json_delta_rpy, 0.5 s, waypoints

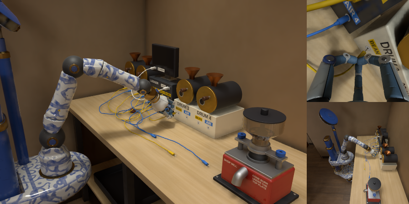R 644 -120 50, 68 2 -73, 35 -89 30, 1, tips 0 -9 133, 5 3 130, -8 6 134. Base. Camera -171 -1165 599, 52 78 -34, 83 -56 -1

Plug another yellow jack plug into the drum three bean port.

{"arm": {"position": {"x": 10.6, "y": -4.3, "z": -6.2}, "rotation": {"roll": 0.0, "pitch": -0.1, "yaw": 0.0}, "grip": 0.00, "thumb": {"thumb_x": 0.0, "thumb_y": 6.0, "thumb_z": -4.1}, "index": {"index_x": -3.2, "index_y": -1.9, "index_z": -2.2}, "middle": {"middle_x": 7.9, "middle_y": -6.0, "middle_z": -6.2}}, "base": {"forward": 0.2, "left": 0.0, "turn_left": 0.0}}
